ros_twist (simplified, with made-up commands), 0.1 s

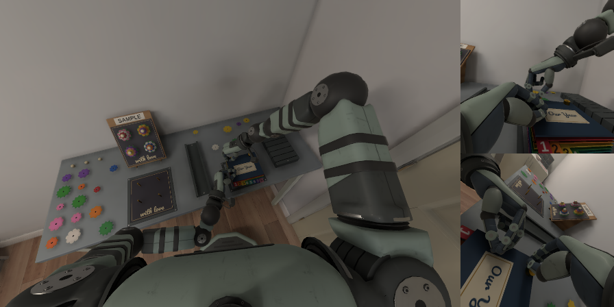R 487 -43 63, -1 1 -100, 19 98 1, 0, tips 20 38 100, 17 48 106, 5 47 105, -9 35 51. L 420 -52 63, 50 -78 -37, -86 -41 -30, 0, tips 12 -36 103, 20 -41 105, 5 -43 106, -9 -35 50. Base. Head -6 57. Camera 122 -6 685, 53 -5 -84, -10 -99 0

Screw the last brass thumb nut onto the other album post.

right_twist: {linear: {x: 0.007, y: -0.003, z: 0.014}, angular: {x: 0.00, y: 0.00, z: 0.00}}
right_gripper: {position: 0.024}
right_thumb: {thumb_x: -0.011, thumb_y: -0.051, thumb_z: 0.001}
right_index: {index_x: 0.000, index_y: 0.028, index_z: -0.001}
right_middle: {middle_x: 0.001, middle_y: 0.042, middle_z: 0.001}
right_ring: {ring_x: 0.000, ring_y: 0.000, ring_z: 0.000}
left_twist: {linear: {x: 0.000, y: -0.002, z: -0.010}, angular: {x: 0.00, y: 0.00, z: 0.00}}
left_gripper: {position: 0.000}
left_thumb: {thumb_x: 0.000, thumb_y: 0.000, thumb_z: 0.000}
left_index: {index_x: 0.000, index_y: 0.000, index_z: 0.000}
left_middle: {middle_x: 0.000, middle_y: 0.000, middle_z: 0.000}
left_ring: {ring_x: 0.000, ring_y: 0.000, ring_z: 0.000}
cmd_vel: {linear: {x: 0.000, y: 0.000}, angular: {z: 0.00}}
head: {pan: 0.00, tilt: 0.00}
